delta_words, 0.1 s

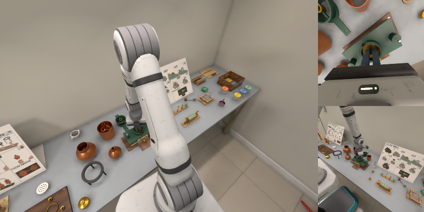R -126 707 471, 0 100 0, 99 0 11, 8. Base. Camera 790, 0 73 69, 100 0 0

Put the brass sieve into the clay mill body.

R down 3 close 7
